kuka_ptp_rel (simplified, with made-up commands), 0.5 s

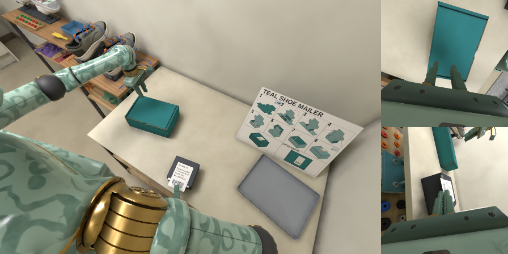R joints 21 62 -117 112 -63 -96 74, 201 -241 80, 91 36 -22, 24 -2 97, 2. L joints 70 11 -62 60 100 -109 -15, 571 64 190, -1 -18 -98, -100 4 1, 30. Torso joints 371. Base. Camera 70 -334 840, 50 15 -85, 30 -95 1

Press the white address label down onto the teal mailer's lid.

R: PTP_REL {A1 0.14, A2 1.73, A3 -1.12, A4 3.21, A5 -0.52, A6 -0.78, A7 -1.38}
R: GRIP(0.0)
L: PTP_REL {A1 -0.01, A2 0.22, A3 -0.03, A4 0.56, A5 0.14, A6 -0.16, A7 0.38}
